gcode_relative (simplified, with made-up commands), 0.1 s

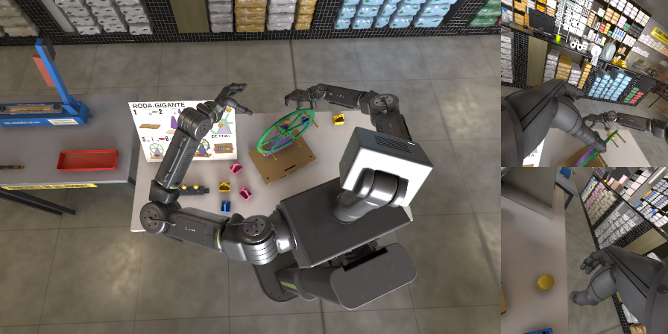R 630 -220 87, 5 10 -99, 78 62 10, 43, tips 13 12 105, 20 67 105, 5 67 105, -8 34 56, -18 33 50. L 479 79 505, -17 -87 -47, -98 19 0, 81, tips 13 10 103, 18 -89 104, 3 -89 105, -11 -90 102, -24 -88 86. Base. Camera 12 262 1228, 33 -14 -93, -38 -93 1

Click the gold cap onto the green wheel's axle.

T1 G91 G1 X-5.7 Y6.7 Z-4.3 A-0.9 B0.5 C1.0 S42.9
